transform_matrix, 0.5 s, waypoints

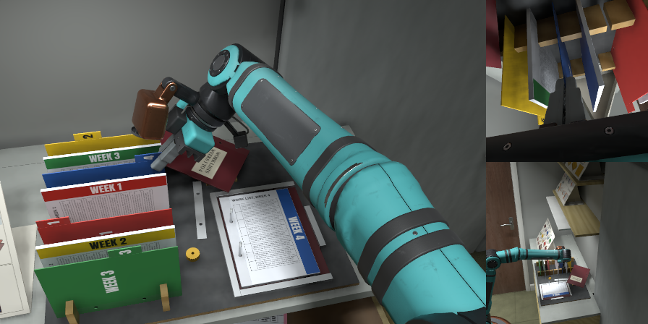R 751 -288 950, 43 48 -76, -75 66 0, 1. Base. Camera 294 137 1572, 38 -59 -71, -81 -58 5
matrix: -0.502 -0.752 0.427 0.751 -0.575 0.659 0.484 -0.288 -0.646 -0.002 -0.764 0.950; gripper: 0.001
base: 0.000 0.000 0.000

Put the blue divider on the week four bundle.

matrix: -0.503 -0.753 0.425 0.702 -0.575 0.658 0.486 -0.342 -0.645 0.000 -0.764 1.007; gripper: 0.000
